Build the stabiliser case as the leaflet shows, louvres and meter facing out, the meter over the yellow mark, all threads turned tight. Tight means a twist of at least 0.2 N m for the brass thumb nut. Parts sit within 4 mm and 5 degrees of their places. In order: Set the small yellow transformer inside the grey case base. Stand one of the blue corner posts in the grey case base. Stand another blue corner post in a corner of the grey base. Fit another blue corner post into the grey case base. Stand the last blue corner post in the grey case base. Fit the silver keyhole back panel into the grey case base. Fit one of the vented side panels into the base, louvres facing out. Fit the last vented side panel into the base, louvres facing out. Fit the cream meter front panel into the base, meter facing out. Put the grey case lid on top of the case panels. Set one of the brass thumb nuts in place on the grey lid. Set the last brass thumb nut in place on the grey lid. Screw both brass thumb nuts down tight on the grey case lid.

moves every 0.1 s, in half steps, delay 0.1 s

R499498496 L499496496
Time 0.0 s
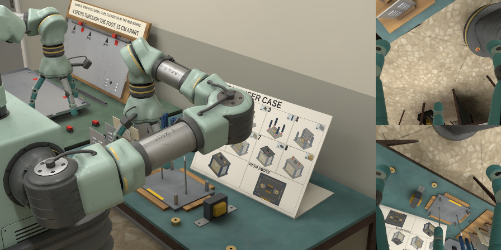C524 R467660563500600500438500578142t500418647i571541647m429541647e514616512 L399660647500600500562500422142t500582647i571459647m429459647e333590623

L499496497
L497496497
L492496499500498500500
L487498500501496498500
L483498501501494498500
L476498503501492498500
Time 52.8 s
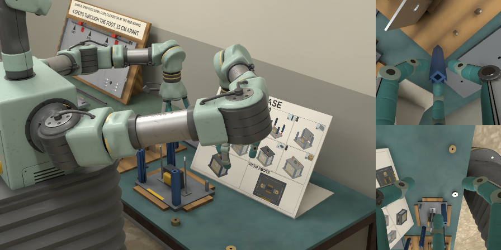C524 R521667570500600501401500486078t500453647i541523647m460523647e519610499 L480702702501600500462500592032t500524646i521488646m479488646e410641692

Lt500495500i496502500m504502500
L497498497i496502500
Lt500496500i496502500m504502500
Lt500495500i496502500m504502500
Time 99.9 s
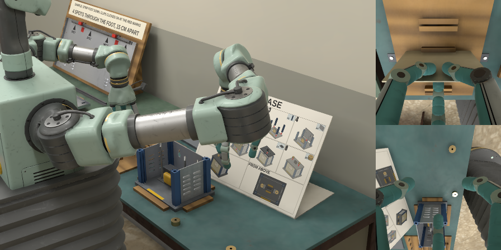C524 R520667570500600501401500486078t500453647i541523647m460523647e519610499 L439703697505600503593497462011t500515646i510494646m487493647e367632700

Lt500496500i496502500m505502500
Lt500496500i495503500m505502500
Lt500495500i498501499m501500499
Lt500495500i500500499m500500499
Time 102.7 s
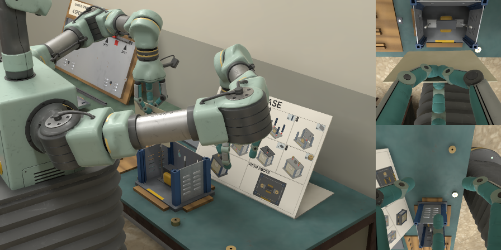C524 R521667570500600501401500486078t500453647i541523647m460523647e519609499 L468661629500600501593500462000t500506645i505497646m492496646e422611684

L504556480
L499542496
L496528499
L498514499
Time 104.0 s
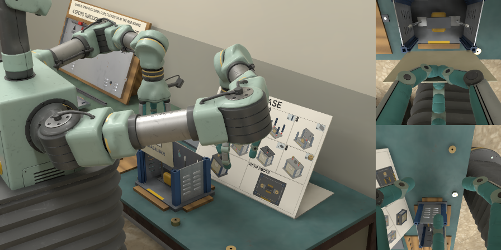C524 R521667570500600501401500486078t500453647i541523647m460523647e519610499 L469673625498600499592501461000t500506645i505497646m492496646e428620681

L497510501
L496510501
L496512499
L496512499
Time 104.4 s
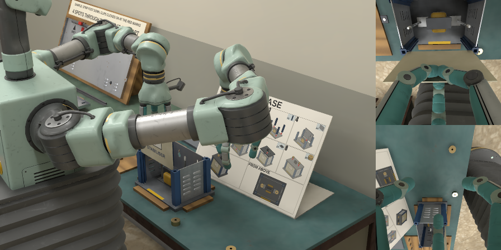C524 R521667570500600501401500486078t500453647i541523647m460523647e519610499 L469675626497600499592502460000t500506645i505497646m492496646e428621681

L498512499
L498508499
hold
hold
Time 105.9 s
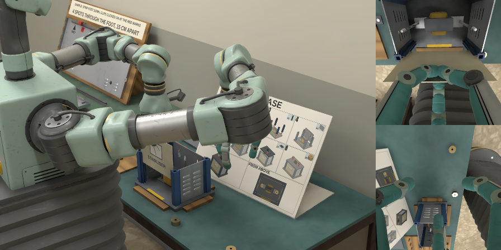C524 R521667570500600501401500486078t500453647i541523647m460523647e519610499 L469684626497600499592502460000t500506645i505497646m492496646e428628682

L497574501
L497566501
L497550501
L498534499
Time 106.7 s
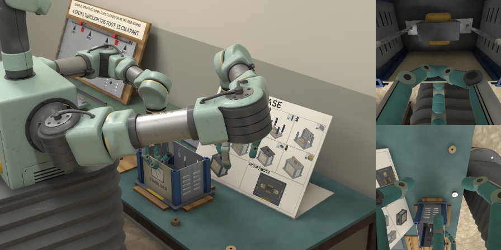C524 R521667570500600501401500486078t500453647i541523647m460523647e519609499 L470702626498600500592502460000t500506645i505497646m492496646e428640681

Lt500475482i467519468m534519469
L497498501t500485489i477513480m524513480
L497496501t500506498i500500495m502500495
L497494501t500518501i518490501m486491501
L498478499t500520502i520488502m483488501
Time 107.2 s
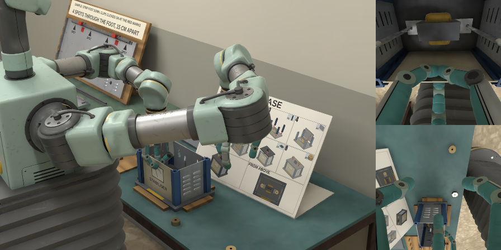C524 R521667570500600501401500486078t500453647i541523647m460523647e519609499 L470702626498600500592502460000t500508645i505498645m491496645e428640681

L497458503t500517503i519488503m481488502
L495436528t500508501i509494501m491495501
L495422561m498499500
L492418601
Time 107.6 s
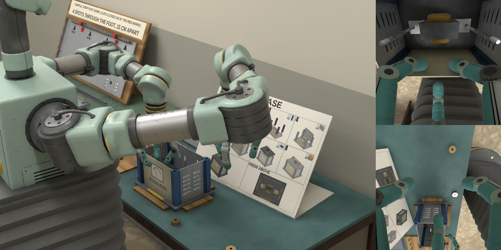C524 R521667570500600501401500486078t500453647i541523647m460523647e519609499 L470697627498600500592502460041t500528647i525486647m474485646e428636682

L492424628
L492440639
L492458632
L493490597
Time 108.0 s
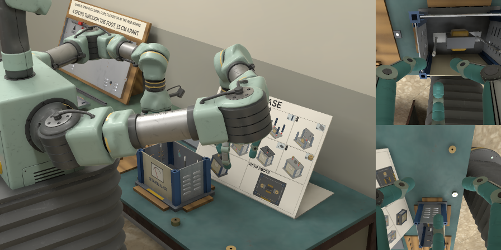C524 R521667570500600501401500486078t500453647i541523647m460523647e519609499 L469685644498600500592502460041t500528647i525486647m475485646e416626689

L496516558
L496524524
hold
hold
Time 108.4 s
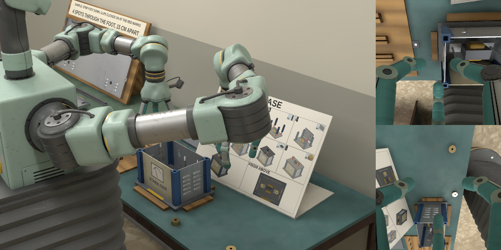C524 R521667570500600501401500486078t500453647i541523647m460523647e519609499 L468686657498600500592502460041t500528647i525486647m475485646e409625693

L498500499
hold
hold
B501504495
B506515481
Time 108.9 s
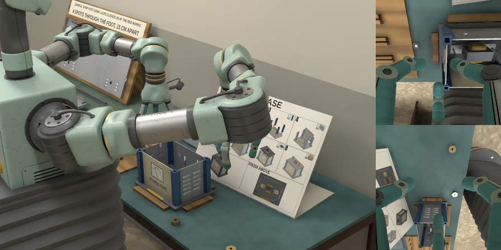C524 R521667570500600501401500486078t500453647i541523647m460523647e519609499 L468687657498600500592502460041t500528647i525486647m475485646e409626693

B512530462
B517543447
B519547442
B518544446
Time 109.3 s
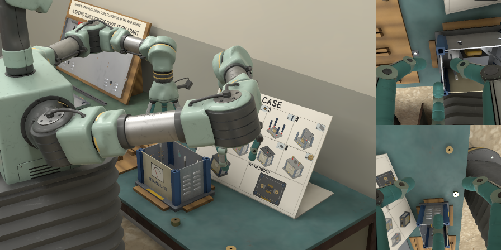C524 R519667568500600501400500495078t500453647i541523647m460523647e511609500 L476686660498600501588502452041t500528647i525486647m475485646e419626702

B513533460
B506517479
hold
hold
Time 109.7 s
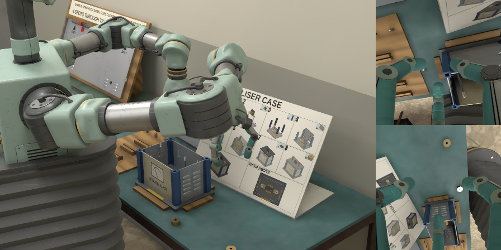C524 R517667572500600500400500507078t500453647i541523647m460523647e501609500 L485687668498600500581502442041t500528647i525486647m475485646e434626713

hold
hold
hold
hold
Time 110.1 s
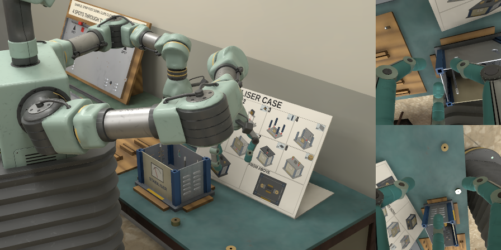C524 R517667567500600501400500507078t500453647i541523647m460523647e501609500 L485686664498600501581502442041t500528647i525486647m475485646e434626712

hold
hold
hold
hold
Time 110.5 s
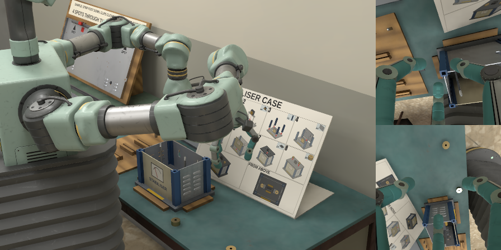C524 R517667570500600500400500507078t500453647i541523647m460523647e501609500 L485687666498600501581502442041t500528647i525486647m475485646e434626713

hold
hold
R490494505t500503500i498499500m502499500 L497480501i499500500
R478496510t500511500i490495500m509495500 L498460506500496500500
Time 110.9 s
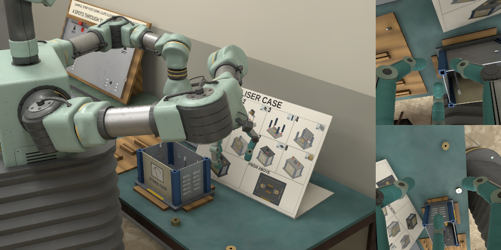C524 R517667569500600501400500507078t500453647i541523647m460523647e501609500 L485687665498600501581502442041t500528647i525486647m475485646e434626712

R458522520500502500500t500512500i490494500m510494500 L505440531501482498500
R438560530t500512500i490494500m510494500 L511438563501464498500
R421594541t500502500i498499500m502499500 L519472601501442498500
R410614548500504500500t500509498i488493497m511493497 L525516628501428498500
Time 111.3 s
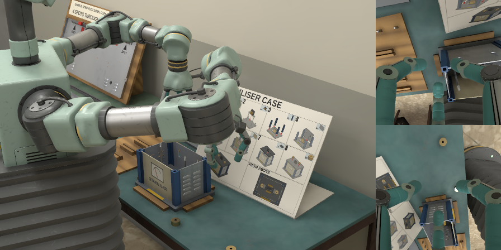C524 R512670571500600500400500508056t500465647i532518647m469518647e502611502 L486680669498600501586502448041t500528647i524486647m475485646e432621713

R405622551t500504500i497498500m503498500 L528554644501420498500
R401624552500504500500t500504500i496498500m504498500 L529570649501416498500
R402624550t500507498i491495497m509495497 L529574649501416498500
R402624548500504500500t500518493i478487489m522487489 L530574647501416498500
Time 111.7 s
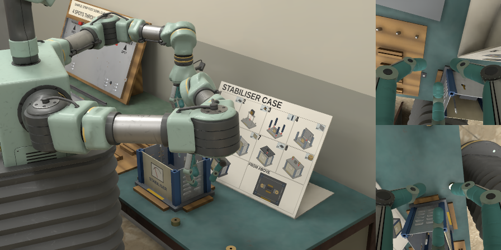C524 R498689579500600500400500509044t500471646i526515646m474515646e506624510 L490685690499600500599501487041t500528647i524486647m475485646e426625717

R417626540t500504499i496497499m504498499 L529574649501416496500
R435622531t500493503i508504504m492505504 L528576644501418496500
R458604518 L526584626501428496500
R479578508i508505503 L521592602503442499500
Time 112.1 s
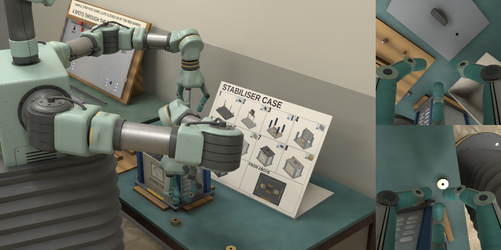C524 R485710587500600499401500511025t500478644i517509643m483510643e508639522 L495697714499600499594501534041t500528647i524486647m475485646e425633718

R490546499502500501500 L513586563503462499500
R497522497 L506570532
L502544507
hold
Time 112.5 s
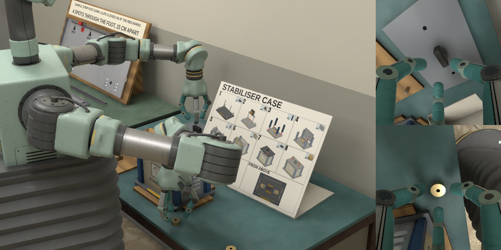C524 R482720588500600500401500511042t500471647i525514647m475515647e507647524 L498711728500600499582501557041t500528647i524486647m475485646e429641714

hold
hold
L499496496500500500500
hold
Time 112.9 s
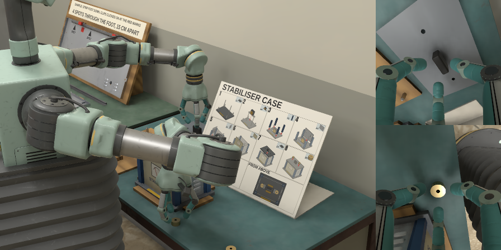C524 R482720588500600500401500511042t500471647i525514647m475515647e507647524 L498714728500600500582500558041t500528647i524486647m475485646e430643714

hold
L497496497
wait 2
R499498496
hold
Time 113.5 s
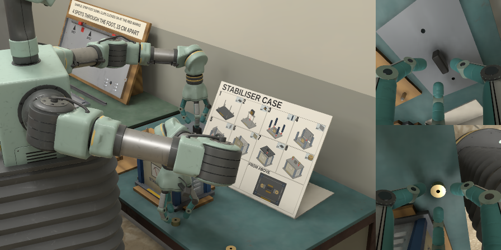C524 R482720588500600500401500511042t500471647i525514647m475515647e507647524 L498714728500600500582500558041t500528647i524486647m475485646e430643714

hold
hold
hold
R499506497 L497512495
R499514497 L497526495
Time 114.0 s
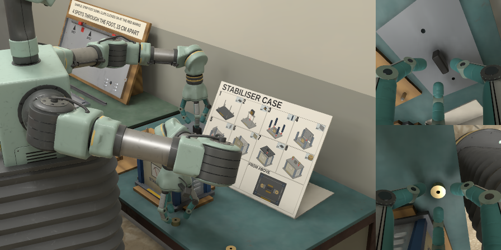C524 R482720588500600500401500511042t500471647i525514647m475515647e507647524 L498714728500600500582500558041t500528647i524486647m475485646e430643714

R499522497 L497540495
R499524497 L499540496
L499530497
R499508497
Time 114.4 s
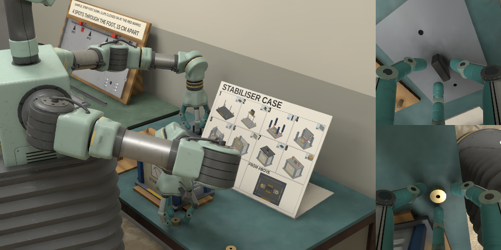C524 R482724587500600500401500511042t500471647i525514647m475515647e507649524 L498721728500600500582500558041t500528647i524486647m475485646e431646713

hold
hold
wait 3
L497496495
hold
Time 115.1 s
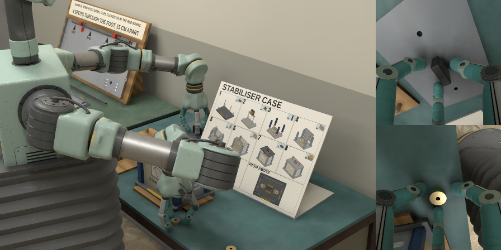C524 R482725587500600500401500511042t500471647i525514647m475515647e507650523 L498722728500600500582500558041t500528647i524486647m475485646e431647712

hold
hold
Rt500505500i496498500m504498500 Lt500496500i497502500m503502500
Rt500506500m505497500 Lt500495500i496503500
Rt500506500i496498500 Lt500495500i496503500m504502500
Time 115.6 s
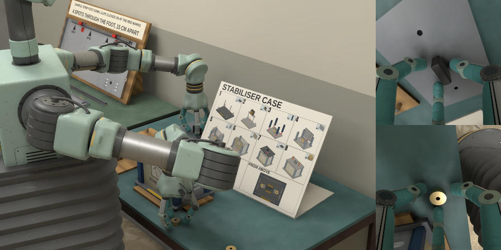C524 R482725587500600500401500511038t500473647i523513647m476514647e507650523 L498722728500600500582500558038t500527647i523486647m476486646e431647712

Rt500506500i496498500m505497500 Lt500495500i496503500m504502500
Rt500506500i496498500m505497500 Lt500495500i496503500
Rt500506500i496498500m505497500 Lt500495500i496502500m504502500
Rt500506500i496497500m505497500 Lt500495500i495502500m504502500
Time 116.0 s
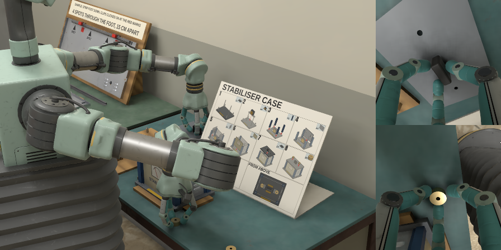C524 R482725587500600500401500511026t500481647i519511647m482511647e507650523 L498722728500600500582500558027t500520647i518490647m480488646e431647712

Rt500501500i496497500m501499500 Lt500500499i495502500m504502500
Rt500502499i499499500m502499499 Lt500501500i496503500m504502501
Rt500505498i495497498m506496497 Li495504500m504502501
Rt500509496i492496496m510494495 Li499501500m504503500
